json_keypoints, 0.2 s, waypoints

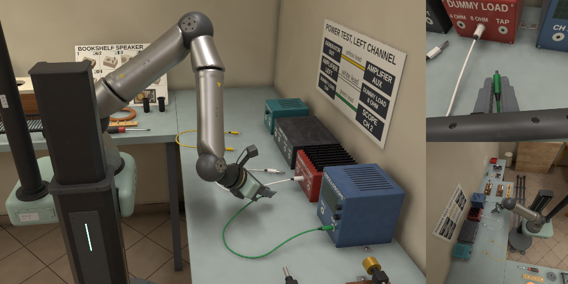R -100 -492 55, 26 -76 -60, -95 -32 -1, 11. Camera -948 -229 681, 88 -11 -47, -13 -99 0
{"arm": {"points": [-130.9, -400.9, 127.1, -85.0, -486.6, 55.1, -114.2, -496.5, 54.9]}}

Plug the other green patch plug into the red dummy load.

{"arm": {"points": [-104.8, -430.2, 129.1, -78.0, -522.9, 57.0, -97.7, -526.4, 57.0]}}
